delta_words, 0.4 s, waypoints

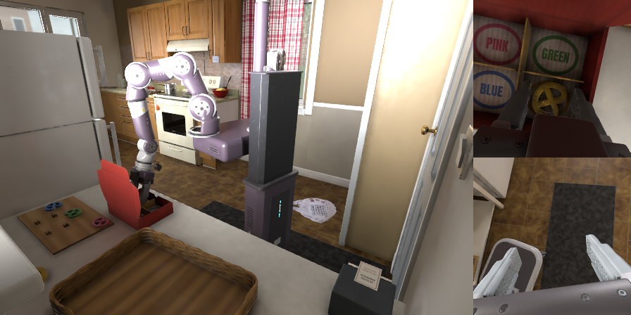R 108 438 1484, -50 85 17, 31 0 95, 94. L -403 527 907, -20 94 -29, -81 1 59, 59. Base. Camera 566, 0 36 93, 100 -1 0

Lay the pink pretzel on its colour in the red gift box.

R right 0 tipaway 0 L right 19 up 143 near 37 tipaway 5 cw 19 tipright 4 B500500500
